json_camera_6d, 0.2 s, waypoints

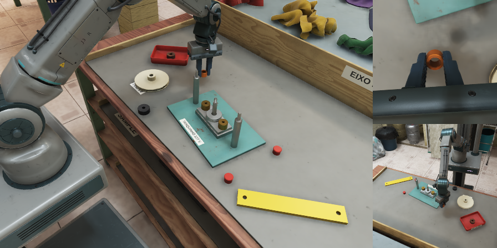R 63 -188 1025, 0 71 71, -95 21 -21, 23. Base. Camera 661, 0 -71 -70
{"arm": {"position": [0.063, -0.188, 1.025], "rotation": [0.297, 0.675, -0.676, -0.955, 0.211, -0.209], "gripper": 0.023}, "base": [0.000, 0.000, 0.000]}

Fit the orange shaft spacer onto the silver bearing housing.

{"arm": {"position": [0.066, -0.185, 0.987], "rotation": [0.326, 0.668, -0.669, -0.945, 0.232, -0.230], "gripper": 0.000}, "base": [0.000, 0.000, 0.000]}
